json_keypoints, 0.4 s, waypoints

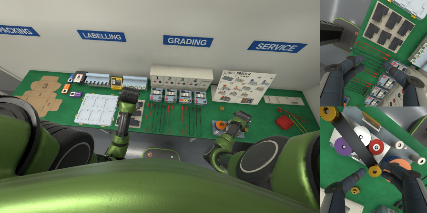R 433 -539 92, 0 0 -100, -62 78 0, 32, tips 0 -25 145, 12 24 146, -12 24 146. L 423 199 310, 0 0 -100, 93 37 0, 38, tips 0 28 145, 12 -27 147, -12 -27 147. Base. Camera 93 5 1010, 42 4 -91, 10 -100 0
{"right": {"points": [433.6, -538.3, 211.9, 449.2, -559.2, 91.9, 417.0, -518.5, 91.8], "thumb": [0.0, -25.1, 145.1], "index": [11.5, 23.7, 146.3], "middle": [-11.5, 24.0, 146.5]}, "left": {"points": [422.9, 199.5, 430.4, 450.0, 210.2, 310.4, 395.9, 188.6, 310.4], "thumb": [0.0, 28.2, 145.2], "index": [11.5, -26.9, 146.8], "middle": [-11.5, -27.3, 147.0]}, "base": [0.0, 0.0, 0.000]}

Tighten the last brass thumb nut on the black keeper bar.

{"right": {"points": [432.3, -538.1, 211.7, 446.4, -557.0, 91.7, 417.7, -519.8, 91.6], "thumb": [0.0, -21.1, 145.1], "index": [11.5, 19.7, 146.3], "middle": [-11.5, 19.0, 146.5]}, "left": {"points": [422.8, 199.4, 430.4, 450.0, 210.1, 310.4, 395.8, 188.5, 310.4], "thumb": [0.0, 28.3, 145.2], "index": [11.5, -26.7, 146.7], "middle": [-11.5, -27.4, 146.9]}}
